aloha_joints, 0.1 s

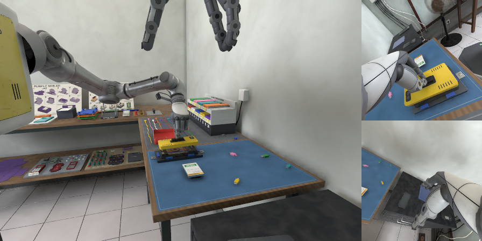R joints 94 53 -54 116 -104 101 -100, 514 -68 409, 0 0 -100, 100 0 0, 104, tips 9 -10 133, 25 112 135, 7 113 135, -11 113 131. L joints 13 63 -9 110 98 -79 -48, 503 387 93, -6 -5 -100, -25 97 -3, 0, tips 17 -43 132, 18 -57 134, 7 -49 68, -11 -47 60. Torso joints 742. Base. Camera 491 -381 364, 4 97 -25, 100 -4 -2
[0.223, 1.104, -0.153, 1.923, 1.715, -1.382, -0.832, 0.00, 0.017, -0.043, 0.132, 0.018, -0.057, 0.134, 0.007, -0.049, 0.068, -0.011, -0.047, 0.060, 1.649, 0.917, -0.936, 2.021, -1.823, 1.770, -1.754, 1.00, 0.009, -0.010, 0.133, 0.025, 0.112, 0.135, 0.007, 0.113, 0.135, -0.011, 0.113, 0.131, 0.742, 0.000, 0.000, 0.000]

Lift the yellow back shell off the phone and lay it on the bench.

[0.231, 1.102, -0.158, 1.932, 1.712, -1.381, -0.817, 0.00, 0.022, -0.075, 0.115, 0.025, -0.023, 0.114, 0.007, -0.049, 0.068, -0.011, -0.047, 0.060, 1.649, 0.918, -0.936, 2.021, -1.823, 1.769, -1.754, 1.00, 0.009, -0.010, 0.133, 0.025, 0.112, 0.135, 0.007, 0.113, 0.135, -0.011, 0.113, 0.131, 0.742, 0.000, 0.000, 0.000]
